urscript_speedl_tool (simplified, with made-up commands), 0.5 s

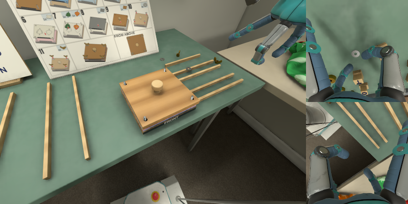R 248 146 243, 0 100 0, 88 0 47, 45, tips 0 -29 111, 96 0 109, 0 29 111, -90 0 114. L -683 251 -35, -1 100 0, 81 0 -58, 28, tips 0 21 111, 96 0 108, 0 -21 111, -92 0 112. Base. Head -20 50. Camera 1075, 0 77 64, 100 0 0

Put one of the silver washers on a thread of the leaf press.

right: speedl(in_tool([0.000, 0.000, 0.000, 0.00, 0.00, 0.00]), a=5)
right: rq_move(163)
right: set_thumb([0.000, 0.000, 0.000])
right: set_index([0.000, 0.000, 0.000])
right: set_middle([0.000, 0.000, 0.000])
right: set_ring([0.000, 0.000, 0.000])
left: speedl(in_tool([0.005, -0.005, 0.043, 0.00, 0.00, 0.00]), a=5)
left: rq_move(199)
left: set_thumb([0.000, 0.000, 0.000])
left: set_index([0.000, 0.000, 0.000])
left: set_middle([0.000, 0.000, 0.000])
left: set_ring([0.000, 0.000, 0.000])
set_base([0.000, 0.000, 0.000])
set_head([0.00, 0.00])
